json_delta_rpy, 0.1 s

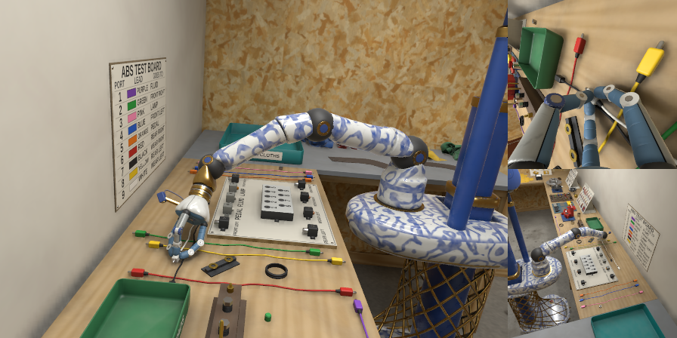R 710 364 20, 19 72 -67, -17 -65 -74, 6, tips 0 -6 143, 12 5 146, -13 2 146. Base. Camera 524 1164 516, 2 -95 -31, -100 -5 8

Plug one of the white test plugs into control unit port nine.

{"arm": {"position": {"x": -1.1, "y": -1.7, "z": 13.1}, "grip": 0.11}}
